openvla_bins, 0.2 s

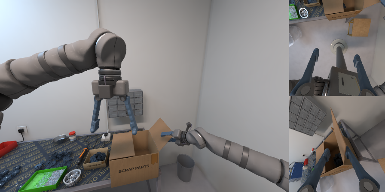R 152 284 667, -45 34 83, 78 60 17, 50. L -101 110 323, 0 98 21, 100 2 -9, 124. Camera 730, 0 -98 -21

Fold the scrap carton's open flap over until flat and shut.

103 123 121 135 119 102 102 128 128 128 128 128 128 255
